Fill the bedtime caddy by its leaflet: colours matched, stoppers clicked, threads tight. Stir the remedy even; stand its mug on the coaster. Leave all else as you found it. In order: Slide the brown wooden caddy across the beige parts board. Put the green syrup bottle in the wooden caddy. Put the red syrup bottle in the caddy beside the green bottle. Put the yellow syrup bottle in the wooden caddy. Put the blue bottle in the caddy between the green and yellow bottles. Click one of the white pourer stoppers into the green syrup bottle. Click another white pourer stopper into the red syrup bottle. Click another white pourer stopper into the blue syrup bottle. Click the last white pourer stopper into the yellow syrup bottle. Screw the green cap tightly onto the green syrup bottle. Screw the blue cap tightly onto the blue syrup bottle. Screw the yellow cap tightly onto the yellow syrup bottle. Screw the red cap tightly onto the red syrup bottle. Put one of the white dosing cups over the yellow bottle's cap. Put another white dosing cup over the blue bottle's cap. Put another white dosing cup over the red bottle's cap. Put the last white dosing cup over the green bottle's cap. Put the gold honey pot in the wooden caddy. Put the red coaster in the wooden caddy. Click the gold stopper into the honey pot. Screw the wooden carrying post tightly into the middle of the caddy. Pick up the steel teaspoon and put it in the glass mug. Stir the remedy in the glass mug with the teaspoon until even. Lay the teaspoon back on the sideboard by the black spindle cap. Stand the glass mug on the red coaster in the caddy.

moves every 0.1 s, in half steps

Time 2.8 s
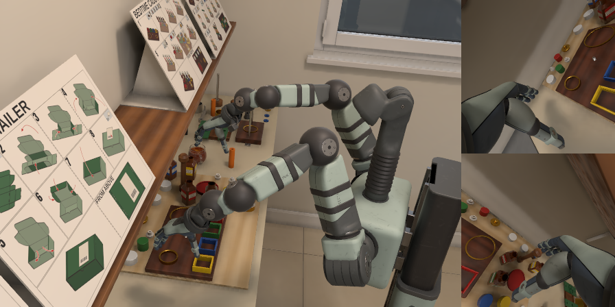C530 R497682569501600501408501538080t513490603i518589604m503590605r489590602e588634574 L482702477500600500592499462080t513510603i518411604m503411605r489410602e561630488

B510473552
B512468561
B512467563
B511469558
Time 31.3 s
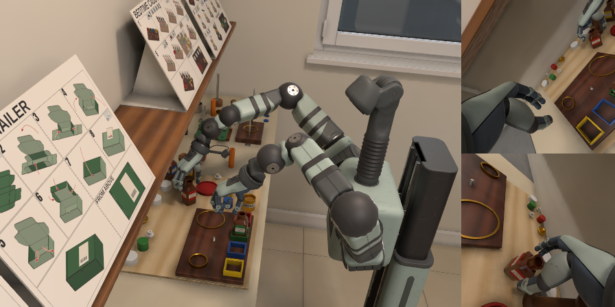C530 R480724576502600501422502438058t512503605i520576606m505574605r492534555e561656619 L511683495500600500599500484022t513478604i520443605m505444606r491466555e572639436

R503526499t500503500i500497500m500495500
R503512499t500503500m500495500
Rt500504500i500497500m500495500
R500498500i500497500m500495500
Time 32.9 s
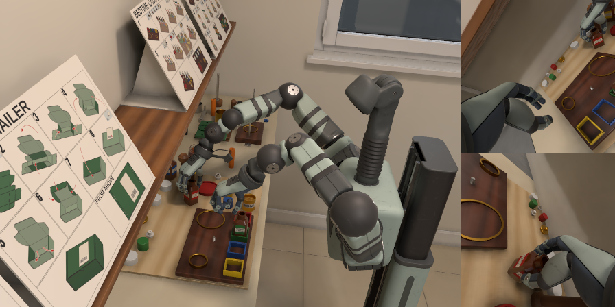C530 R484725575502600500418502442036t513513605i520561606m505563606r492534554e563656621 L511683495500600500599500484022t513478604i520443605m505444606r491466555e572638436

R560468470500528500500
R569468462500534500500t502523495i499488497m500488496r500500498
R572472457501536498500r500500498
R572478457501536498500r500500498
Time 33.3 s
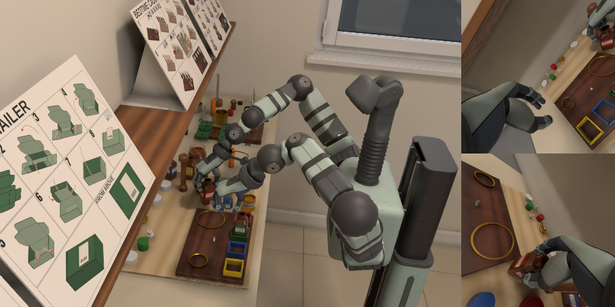C530 R498719567502600500407502464034t513514605i520560605m506562605r492534551e570648620 L511683495500600500599500484022t513478604i520443605m505444606r491466555e572638436

R571482456501536498500
R572484454501534498500m499489497r500500498
R573488453500536500500
R569494455500536500500
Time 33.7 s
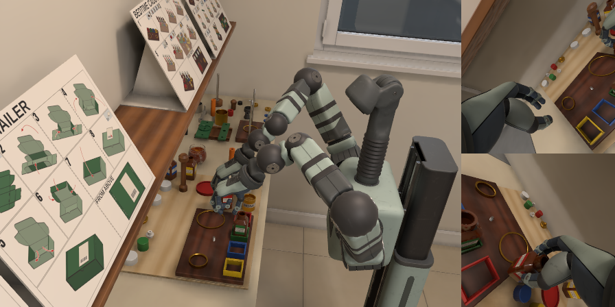C530 R513716558502600501401502490034t513514605i520560605m505562605r492534549e574638610 L511683495500600500599500484022t513478604i520443605m505444606r491466555e572638436

R561500460501532498500r500501498e505472438
R552504468501526498500
R537504478500520500500
R524502487500512500500
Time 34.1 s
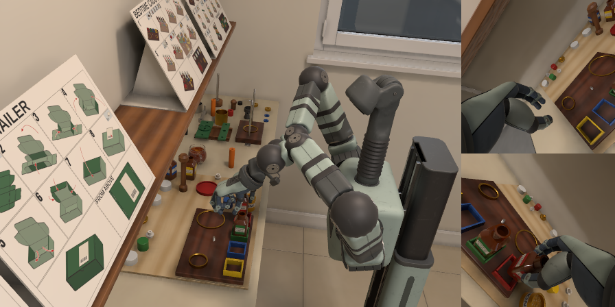C530 R524716551502600501401502510034t513514605i520560605m505562605r492535547e575633598 L511684495500600500599500484022t513478604i520443605m505444606r491466555e572638436

R513500494r500501500
hold
hold
hold
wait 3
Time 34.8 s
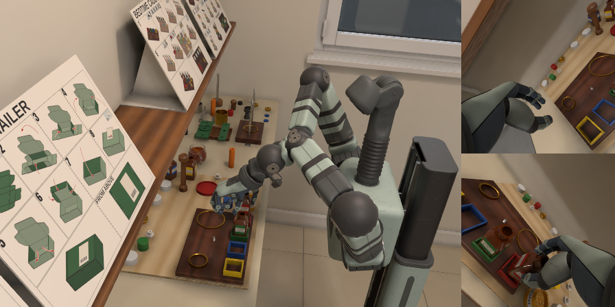C530 R525717550503600501401503512034t513514605i520560605m505562605r492536547e576632596 L511684495500600500599500484022t513478604i520443605m505444606r491466555e572638436

R501500498497510498500
R499502497496520495500
R499512497
R501522498501506498500
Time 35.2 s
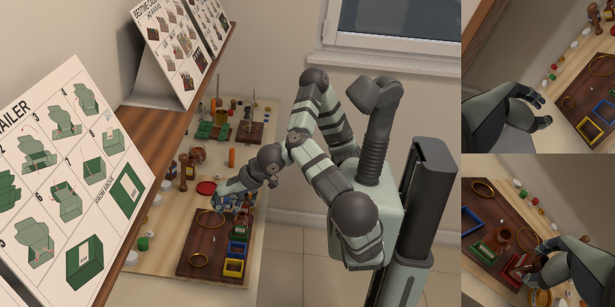C530 R525718549505600499402505520034t513514605i520560605m505562605r492536547e574632594 L511683495500600500599500484022t513478604i520443605m505444606r491466555e572638436

R502524501
R502518501
R503510502
R503502502
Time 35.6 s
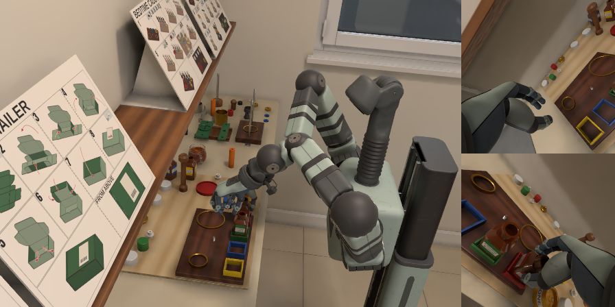C530 R525722549505600499402505521034t513514605i520560605m505561605r492536547e572634592 L511683495500600500599500484022t513478604i520443605m505444606r491466555e572638436

hold
R502500501
Rt500518497i499492499m500492498
Rt500506499i500497499m500497499
Rt500499500i500501500m500501500
R502498501
Ri500501500m500501500
Rt500499500i500501500m500501500
Rt500498500i500503500m500503500
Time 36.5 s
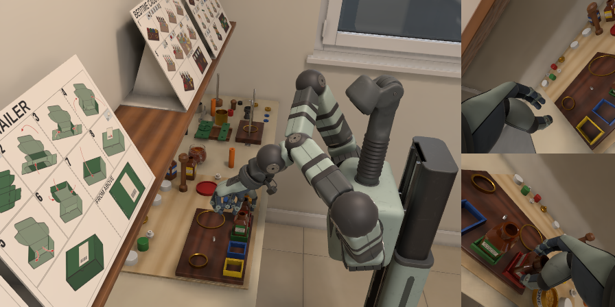C530 R525722549505600499402505521039t512511605i520562605m505564605r492536547e572634592 L511684495500600500599500484022t513478604i520443605m505444606r491466555e572638436

R502498501t500494500i500507500m500507500r500499502
Ri500508500m500507500r500499504
Rt500497500i500506500m500505500r500498505
R502496501t500501500m500502500r500499505 L503498499
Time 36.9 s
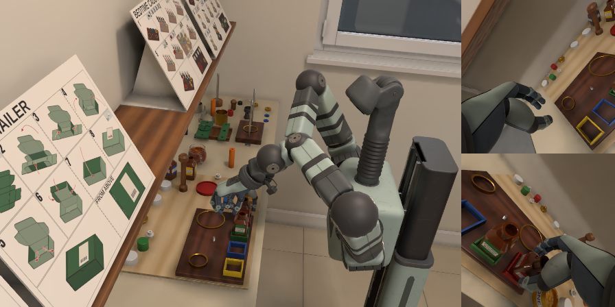C530 R525722549505600499402505521052t512506605i520570605m505571605r492534551e572634592 L511684495500600500599500484022t513478604i520443605m505444606r491466555e572638436

R502486504499496502500t500498500i500504500m500504500r500499504 L502498489500498500500
R502474508499490502500t500495500i500507500m500507500 L498500476500496500500
R500466519499480502500m500506500 L496500456500492500500
R496462530499472502500 L495498439499488502500
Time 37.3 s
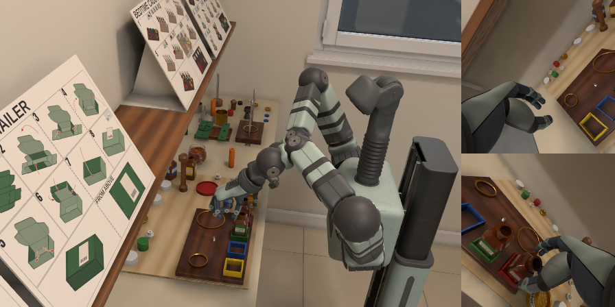C530 R525717551505600499401505513061t512503605i520577605m505577605r492533555e575633598 L510684489501600501599500487022t513478604i520443605m505444606r491466555e573640433

R488472544500466500500 L494498436497486501500
R478486552500464500500 L493498442498488499500
R469494560497464501500 L494500459500492500500
R464498565499462502500 L499500474500494500500
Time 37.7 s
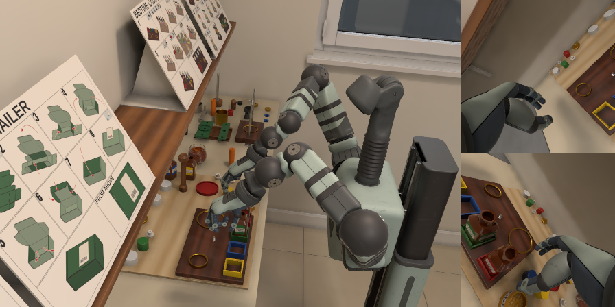C530 R520713561505600499401505487063t512501605i520578605m505578605r492533555e580638616 L508684477500600500600500495022t513478604i520443605m505444606r491466555e575644427

R465500566499462502500e508554580 L502498489
R465500563499462502500e508552568
R465500563499462502500e509546552
R463500562501462503500e504540540
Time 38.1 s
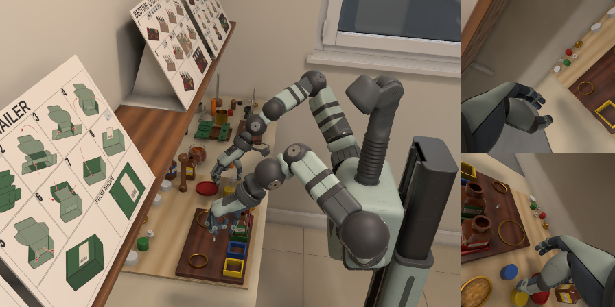C530 R512714575504600499409503460063t512501605i520578605m505578605r492533555e582649631 L508683475501600500600499497022t513478604i520443605m505444606r491466555e576644427

R464500560501462503500
R463500562499462502500 L503500499
R463500562499462502500
R464502560501462503500
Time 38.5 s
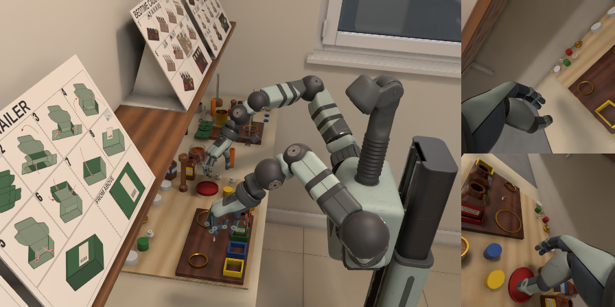C530 R503714588503600499424502435063t512501605i520578605m505578605r492533555e581655636 L508684475501600500600499497022t513478604i520443605m505444606r491466555e576644427

R464502560501462503500
R462502559500462500500
R462502556500462500500
R460502555501462503500
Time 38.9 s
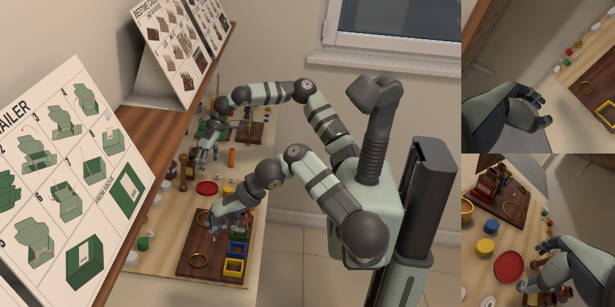C530 R494715601503600500445501416063t512501605i520578605m505578605r492533555e574657632 L508684475501600500600499497022t513478604i520443605m505444606r491466555e576644427

R458502551499464502500
R454502545499464502500
R451502536499464502500
R451502527499468502500
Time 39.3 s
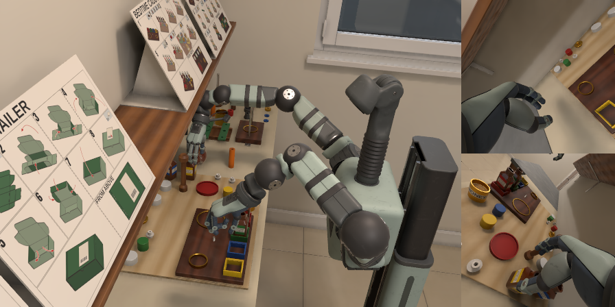C530 R484715611502600499470499405063t512501605i520578605m505578605r492533555e559662622 L508684475501600500600500497022t513478604i520443605m505444606r491466555e576644427

R464500518500476500500
R479500511502486501500
R495498504502494501500
R503498502
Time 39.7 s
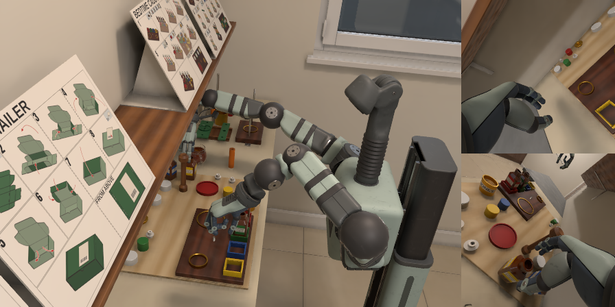C530 R478716614502600500483500401063t512501605i520578605m505578605r492533555e548673614 L508684475501600500600499497022t513478604i520443605m505444606r491466555e576644427

hold
hold
hold
hold
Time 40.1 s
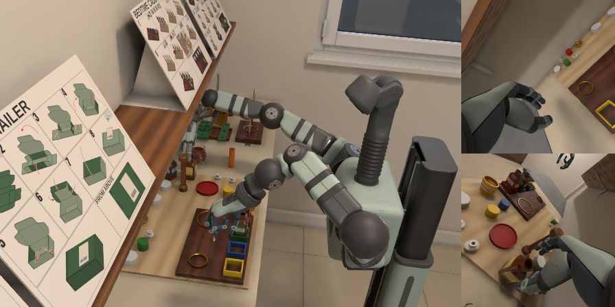C530 R478716614502600500483500401063t512501605i520578605m505578605r492533555e548673614 L508684475501600500600499497022t513478604i520443605m505444606r491466555e576644427

hold
R504498498
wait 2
R505498499
hold
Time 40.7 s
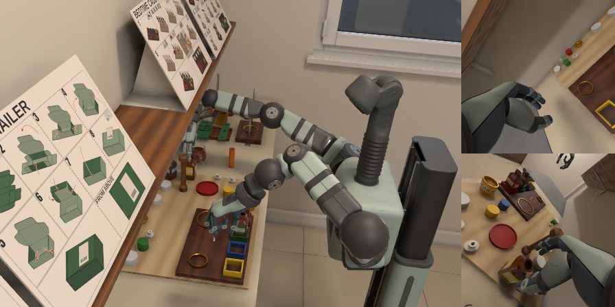C530 R478716614502600500483500402063t512501605i520578605m505578605r492533555e549672614 L508684475501600500600499497022t513478604i520443605m505444606r491466555e576644427

R504500500
R505512499
R505526499i500498500m500498500
R505540499t500504500i500495500m500495500
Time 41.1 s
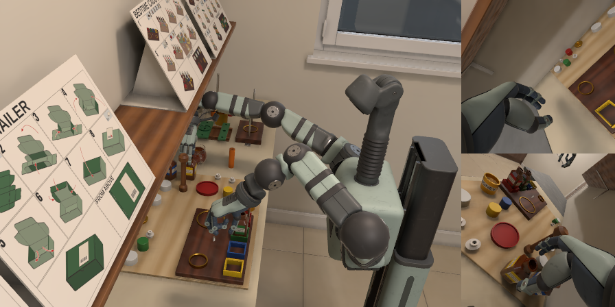C530 R479720614502600500483500402062t512501605i520577605m505577605r492533555e549672615 L508684475501600500600499497022t513478604i520443605m505444606r491466555e576644427

R505548499i500495500
R503540499i500495500m500495500
R503526499t500503500i500495500m500495500
R504512500t500503500i500495500m500495500
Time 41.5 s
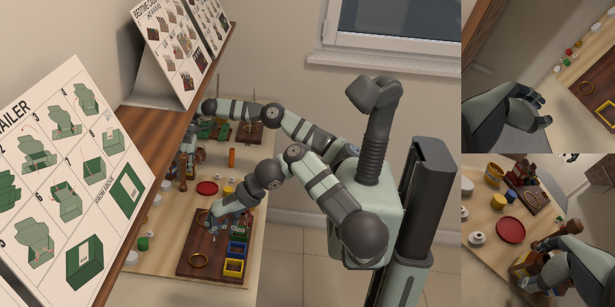C530 R479727614502600500483500402051t513506605i520570605m505570605r492533555e550674617 L508684475501600500600499497022t513478604i520443605m505444606r491466555e576644427

R504502500502500501500t500503500i500495500m500495500
Rt500503500i500495500m500495500
Rt500504500i500495500m500495500
Ri500495500m500495500
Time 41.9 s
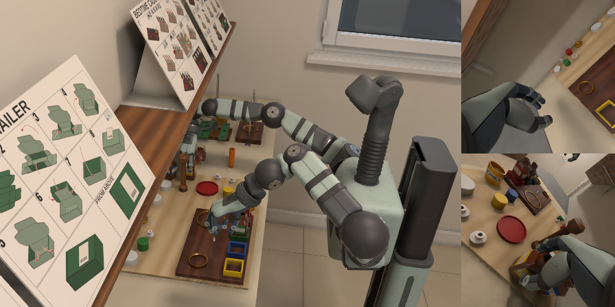C530 R479728614502600500483501402042t513510605i520564605m505564605r492533555e550674618 L508684475501600500600499497022t513478604i520443605m505444606r491466555e576644427

R503500499t500504500i500495500m500495500
R503500499t500504500i500501500m500499500
Rt500505500
Rt500507499i499495499m500496498
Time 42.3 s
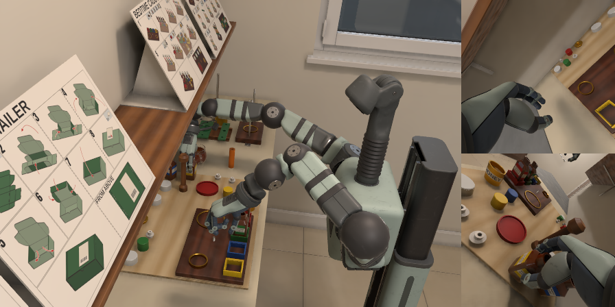C530 R479728614502600500483501402038t512513605i520564605m505563606r492533555e550674618 L508684475501600500600499497022t513478604i520443605m505444606r491466555e576644427

Rt501513497i499490498m500490497r500501498
R505498499t502520496i499487498m500486496r500500497
R512490496t502520496i499489498m500488497
R519480492t502522496i499489498m499488497r500500498
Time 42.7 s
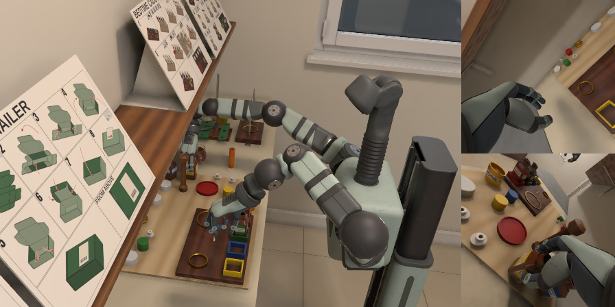C530 R480727613502600500483501402034t513513604i520560605m506560605r492533552e551672618 L508684475501600500600499497022t513478604i520443605m505444606r491466555e576644427

R528470484t501522495r500500498
R537466473r500500498
R546466455
R549472434500498500500m500489496r500500498
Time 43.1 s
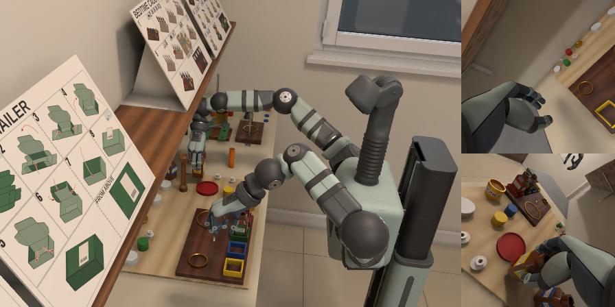C530 R488721606501600500483501401034t513513604i520560605m505560606r492534550e559662622 L509684476501600500600499497022t513478604i520443605m505444606r491466555e576644427

R543480416
R534486404
R528488398r500501499
R526490399500498500500
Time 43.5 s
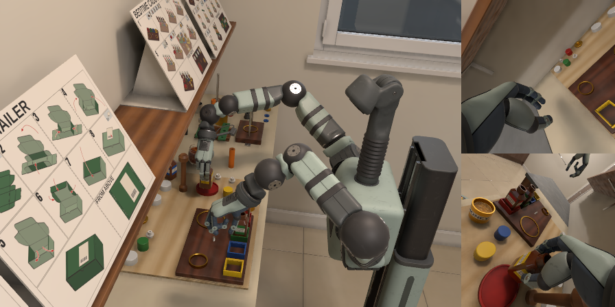C530 R495718585502600501484501401034t513513604i520560605m505560606r492534548e565655623 L508684475501600500600499497022t513478604i520443605m505444606r491466555e576644427

R524492398
R525494396r500501499
R525492396500500500500
R525492396
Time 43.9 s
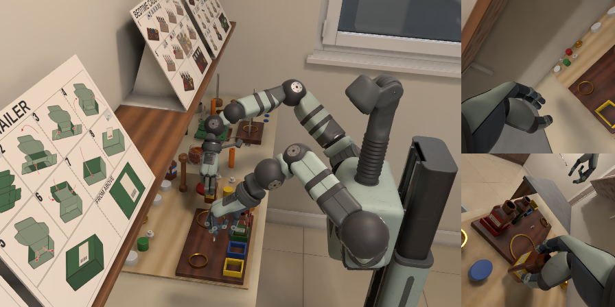C530 R500717560501600502484502401034t513513604i520560605m505560606r492535547e563652617 L508684475501600500600499497022t513478604i520443605m505444606r491466555e576644427

R523494399e477500468
R524494398500498500500
R526494399
R526494399
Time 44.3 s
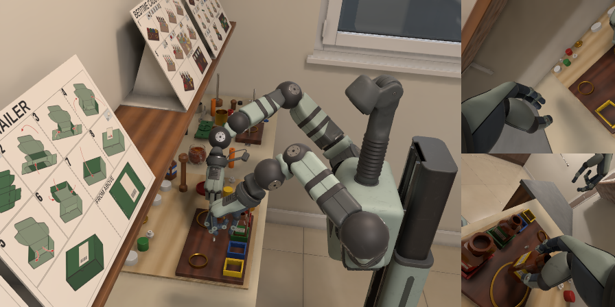C530 R505716540502600502485502401034t513513604i520560605m505560606r492535547e559651610 L508684475501600500600499497022t513478604i520443605m505444606r491466555e576644427

R527494400
R528494398500498500500
R530494399
R531496402e480502437
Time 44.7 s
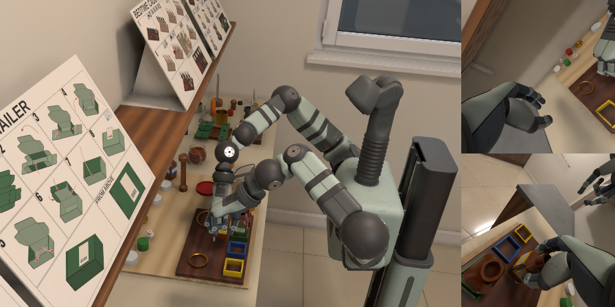C530 R510715518502600503486503401034t513513604i520560605m505560605r492535547e555650597 L508684475501600500600499497022t513478604i520443605m505444606r491466555e576644427

R532498403e482506436
R532502407
R529504420
R522504436499498502500
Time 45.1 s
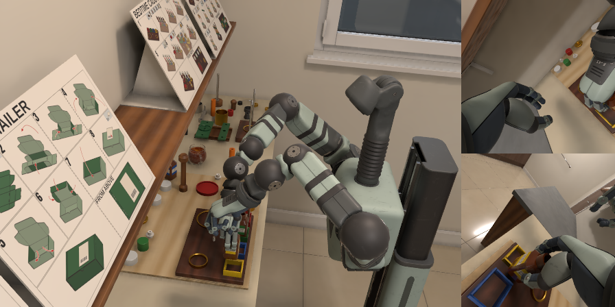C530 R516716499501600503486503401034t513513604i520560605m505560606r492535547e552650583 L508684475501600500600499497022t513478604i520443605m505444606r491466555e576644427

R517502456
R513500475500500500500
hold
R503498499
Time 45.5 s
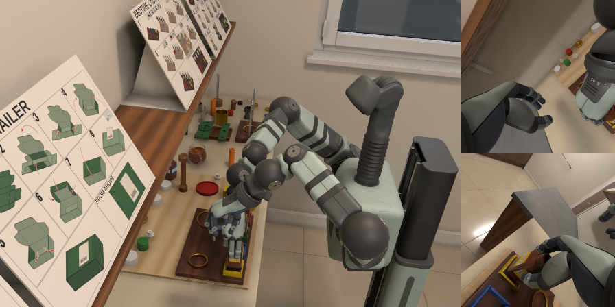C530 R518717493501600503487503401034t513513604i520560605m505560606r492535547e552651578 L508684475501600500600499497022t513478604i520443605m505444606r491466555e576644427

hold
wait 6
R500498504
hold
hold
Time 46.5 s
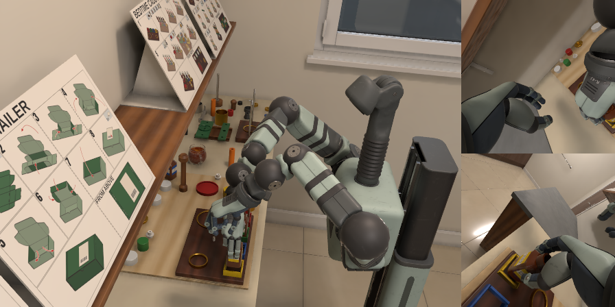C530 R518717494501600503487503401034t513513604i520560605m505560605r492535547e552651578 L508684475501600500600499497022t513478604i520443605m505444606r491466555e576644427

R503496502
hold
R503498502
R502506501499500502500
R502514501497498501500
R503520502
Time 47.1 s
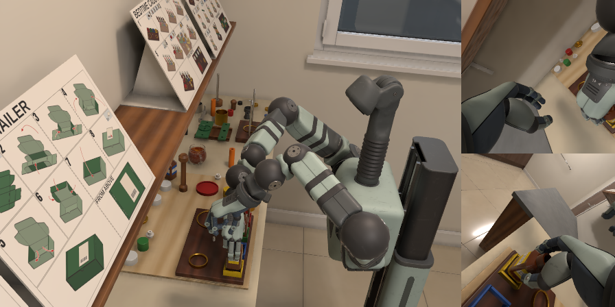C530 R518719494501600502487502401034t513513604i520560605m505560606r492535547e551652578 L508684475501600500600499497022t513478604i520443605m505444606r491466555e576644427

R502524504
R502520501
R502516501
R503508502
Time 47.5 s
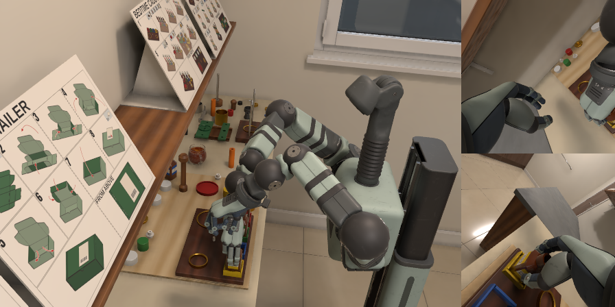C530 R518724494501600502488502401034t513513604i520560605m505560605r492535547e550654578 L508684475501600500600499497022t513478604i520443605m505444606r491466555e576644427

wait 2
Rt501517497i499492498m500491497r500501500
Rt500506499i500497499m500497499r500501500
R502498501t500499500i500501500m500501500r500499500
R502496501r500499500
Ri500501500m500501500
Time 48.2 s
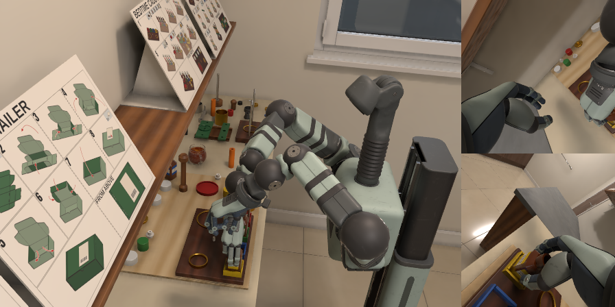C530 R518724494501600502487502401038t512511604i520562605m505562606r492535547e550654578 L508684475501600500600499497022t513478604i520443605m505444606r491466555e576644427

Rt500499500i500501500m500501500
Rt500498500i500503500m500503500
Rt500494500i500508500m500508500r500499502
Ri500509500m500509500r500499505
Rt500497500
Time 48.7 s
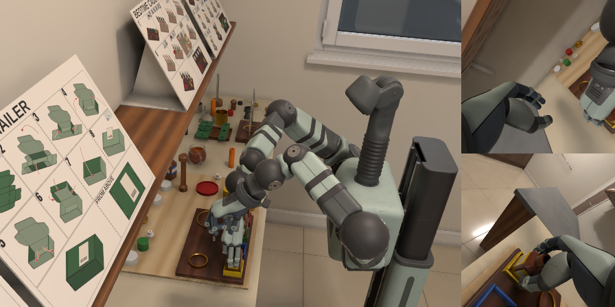C530 R518723494501600502487502401050t512506605i520569605m505569606r492534549e550654578 L508684475501600500600499497022t513478604i520443605m505444606r491466555e576644427

R501496503t500501500i500502500m500502500r500499505
R499486502499502502500t500499500i500503500m500503500r500500504
R496472502t500495500i500506500m500506500
R490456505499502502500
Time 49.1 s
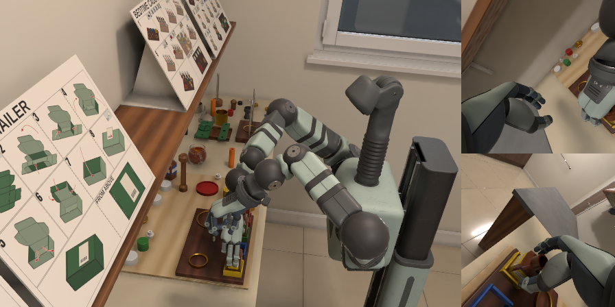C530 R517721494500600501487501401057t512504605i520574605m505574606r492534555e551652578 L508684475501600500600499497022t513478604i520443605m505444606r491466555e576644427

R479448511502504501500
R467458527502506501500
R459476545501506503500
R450488564501506503500
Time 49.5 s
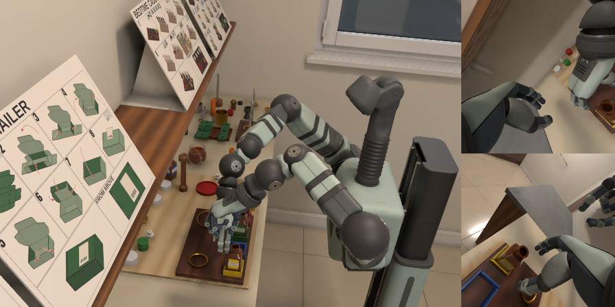C530 R510712499499600502483502401063t512501605i520577605m505577606r492534555e553650581 L509684475501600500600499497022t513478604i520443605m505444606r491466555e576644427

R448498576501506503500
R446504586501508503500e493514547
R444504590501508503500
R443504592501508503500
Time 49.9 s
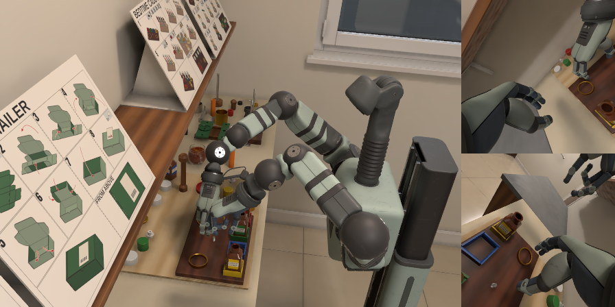C530 R498713517498600502477502403063t512501605i520577605m505577606r492534555e552652590 L508684475501600500600499497022t513478604i520443605m505444606r491466555e576644427

R443506592501506503500
R443506594501506503500
R443506594501508503500
R445506593501508503500
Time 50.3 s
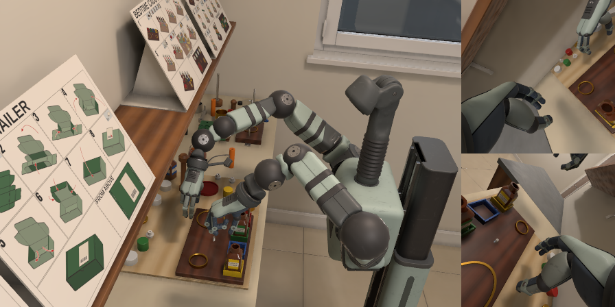C530 R485714537496600503473502404063t512501605i520577605m505577606r492534555e552654597 L508684475501600500600499497022t513478604i520443605m505444606r491466555e576644427

R443506594502508504500
R443506594502508504500
R445504593500508504500
R446502594500508504500
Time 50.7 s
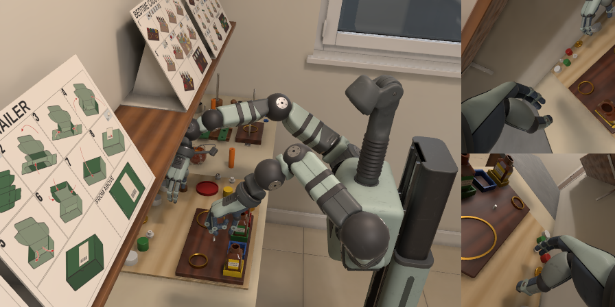C530 R472716557494600504467501406063t512501605i520577605m505577606r492534555e549659600 L508684475501600500600499497022t513478604i520443605m505444606r491466555e576644427

R447498596501508503500
R452492595501508503500
R459490596502508504500
R470488601502510504500
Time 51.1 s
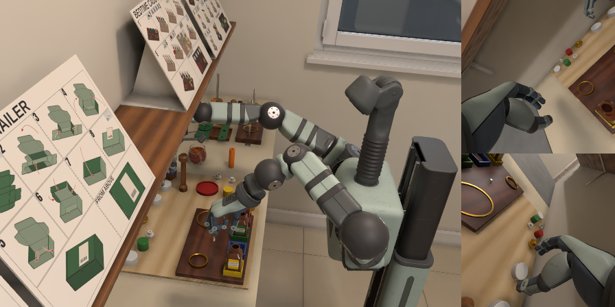C530 R461715578492600505461501408063t512501605i520577605m505577606r492534555e545667600 L508684475501600500600499497022t513478604i520443605m505444606r491466555e576644427

R481486605501512505500
R495492609501512505500
R507500605501512505500e500526528
R513508592501512505500e508510533
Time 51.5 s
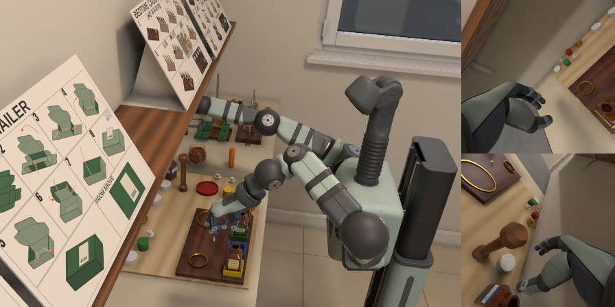C530 R458713601489599506453501412063t512501605i520577605m505577606r492534555e544674604 L508684475501600500600499497022t513478604i520443605m505444606r491466555e576644427

R515512572501510503500e512506535
R513512548502506501500e508506526
R509508528502504501500
R504502512
